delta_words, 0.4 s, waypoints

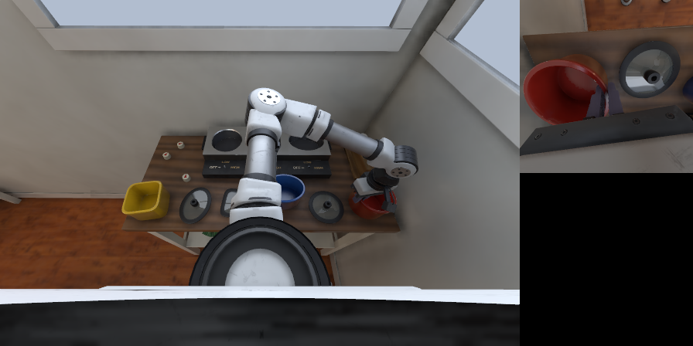R 354 579 264, 0 100 0, -99 0 -17, 8. Base. Head 0 57. Camera 1455, 0 84 54, 100 0 0

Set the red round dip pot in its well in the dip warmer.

R left 29 up 66 away 14 tipaway 0 close 8
